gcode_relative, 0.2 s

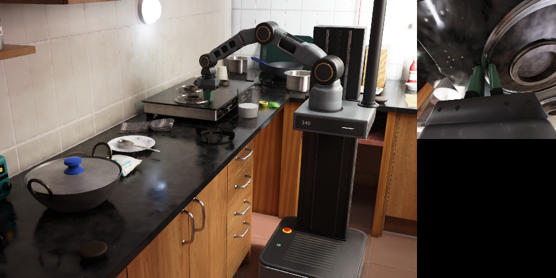R 5 -584 109, 1 0 -100, 4 -100 0, 13. Base. Camera 1986 354 672, -85 -40 -34, -43 90 0

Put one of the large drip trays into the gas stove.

G91 G1 X-0.2 Y0.1 Z-3.5 A0.0 B0.0 C0.0 S0.0
